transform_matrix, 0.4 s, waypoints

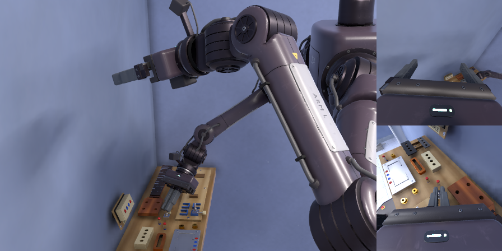R 541 -256 890, 37 68 -64, 87 -49 0, 5. L 472 194 1428, 80 -53 -29, -54 -84 5, 110. Base. Camera 260 1003 1592, 15 -94 -31, -99 -15 -3
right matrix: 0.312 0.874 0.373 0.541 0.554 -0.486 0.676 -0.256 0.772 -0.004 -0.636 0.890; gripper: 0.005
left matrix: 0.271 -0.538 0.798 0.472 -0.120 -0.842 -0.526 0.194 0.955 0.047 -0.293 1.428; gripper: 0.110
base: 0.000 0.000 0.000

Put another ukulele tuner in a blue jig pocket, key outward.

right matrix: 0.387 0.809 0.442 0.535 0.503 -0.587 0.634 -0.262 0.773 -0.023 -0.634 0.908; gripper: 0.001
left matrix: 0.270 -0.538 0.799 0.472 -0.120 -0.842 -0.526 0.194 0.955 0.046 -0.292 1.428
